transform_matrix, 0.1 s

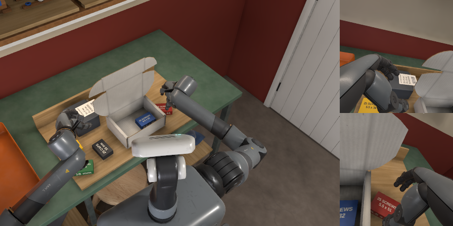R 591 -413 89, 9 19 -98, 89 -46 0, 72, tips 17 2 124, 28 90 125, 6 91 125, -13 41 67. L 586 -14 214, 25 -72 -65, -94 -33 0, 59, tips 16 -9 123, 27 -84 125, 6 -85 125, -13 -40 67. Base. Camera -198 208 1167, 50 -41 -76, -58 -81 6
right matrix: 0.451 0.887 0.094 0.591 0.868 -0.461 0.187 -0.413 0.209 -0.003 -0.978 0.089; gripper: 0.072; thumb: 0.017 0.002 0.124; index: 0.028 0.090 0.125; middle: 0.006 0.091 0.125; ring: -0.013 0.041 0.067
left matrix: 0.216 -0.944 0.250 0.586 -0.611 -0.331 -0.719 -0.014 0.761 0.002 -0.648 0.214; gripper: 0.059; thumb: 0.016 -0.009 0.123; index: 0.027 -0.084 0.125; middle: 0.006 -0.085 0.125; ring: -0.013 -0.040 0.067
base: 0.000 0.000 0.000

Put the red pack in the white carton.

right matrix: 0.450 0.888 0.095 0.591 0.868 -0.460 0.186 -0.412 0.209 -0.001 -0.978 0.083; index: 0.027 0.091 0.125
left gripper: 0.060; thumb: 0.017 -0.008 0.123
